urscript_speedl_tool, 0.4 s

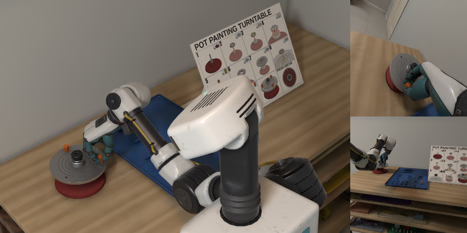R -213 1103 1222, 0 100 1, -100 0 -9, 4, tips 15 35 124, 24 54 125, 5 55 124, -10 43 56, -22 42 51. Base. Camera 1930, 0 62 79, 100 0 0

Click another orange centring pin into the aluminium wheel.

speedl(in_tool([-0.003, 0.002, -0.023, 0.00, 0.00, 0.00]), a=5)
rq_move(225)
set_thumb([0.001, -0.048, 0.012])
set_index([0.003, 0.023, 0.005])
set_middle([0.000, 0.032, 0.011])
set_ring([0.000, 0.000, 0.000])
set_little([0.000, 0.000, 0.000])
set_base([0.000, 0.000, 0.000])
